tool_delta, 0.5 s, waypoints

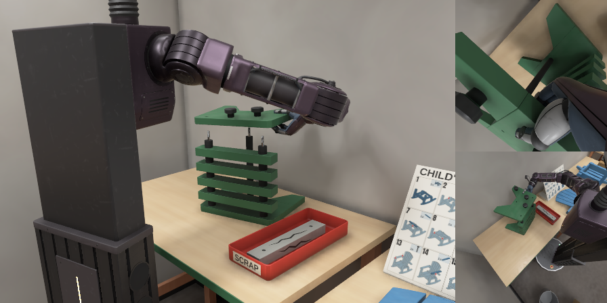R 147 227 1241, -79 -20 58, -13 98 15, 17, tips 13 18 104, 18 47 106, 4 47 106, -12 46 102, -23 44 92. Base. Camera 1290, -1 26 97, 100 4 0

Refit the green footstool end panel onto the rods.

R501524493505502503485t504537485i497469481m500480488r502491496l500500499
